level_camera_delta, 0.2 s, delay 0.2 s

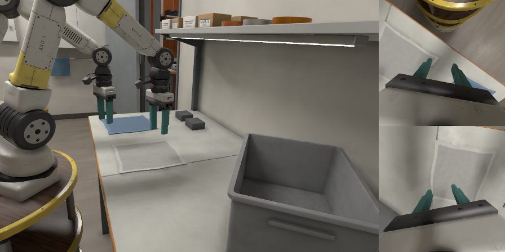R -99 326 889, -1 100 0, -69 0 72, 58. L -343 341 1018, -1 100 0, -71 -1 70, 60. Camera 473, 2 33 94, 100 -6 0

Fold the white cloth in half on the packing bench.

R524546562501535499483 L562529433499529500480
